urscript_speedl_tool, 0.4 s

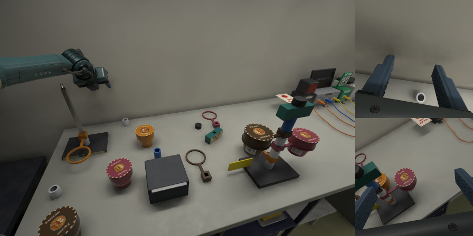R 449 140 256, 14 57 81, 99 0 -17, 110. L -329 286 658, -8 69 72, 97 -11 21, 54. Base. Head 14 34. Camera 1341, 0 57 82, 100 0 0

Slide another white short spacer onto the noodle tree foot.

speedl(in_tool([0.000, 0.000, 0.000, 0.00, 0.00, 0.00]), a=5) # right
rq_move(0) # right
speedl(in_tool([-0.224, 0.094, 0.130, -0.30, 0.30, 0.48]), a=5) # left
rq_move(130) # left
set_base([0.000, 0.000, 0.000])
set_head([0.00, 0.00])
